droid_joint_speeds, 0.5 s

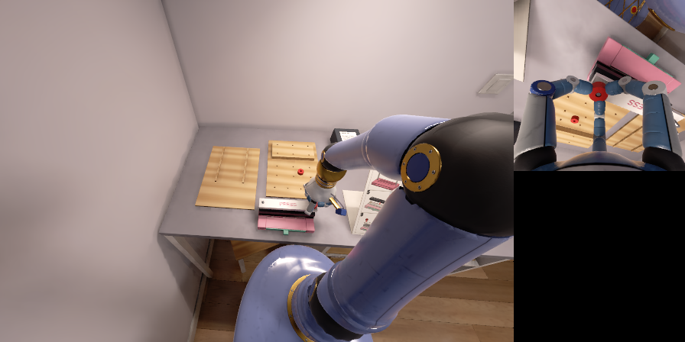R joints 22 5 20 137 -2 38 -89, 357 -14 95, 1 0 -100, 2 100 0, 21, tips 0 -19 132, 15 9 132, -15 9 133. Torso joints 595. Base. Head 5 52. Camera 16 158 703, 62 5 -78, 8 -100 0

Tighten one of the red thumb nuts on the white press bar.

[-0.14, -0.01, -0.16, 0.01, 0.04, -0.01, 1.72, 0.96, 0.000, 0.000, 0.000, 0.000, 0.000, 0.000, 0.000, 0.000, 0.000, 0.000, 0.000, 0.000, 0.000, 0.00, 0.00]
